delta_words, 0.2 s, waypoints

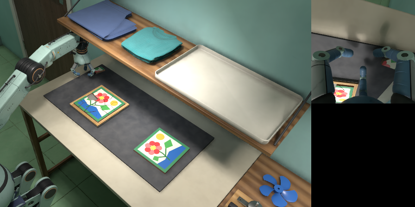R -329 1145 1428, 0 100 -1, 86 0 50, 51, tips 0 -34 135, 29 17 135, -29 17 135. Base. Camera 1178, 5 69 72, 100 -7 0

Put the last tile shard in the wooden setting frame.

R right 0 tipaway 0 open 1t500500500i500500500m500500500 B503499500
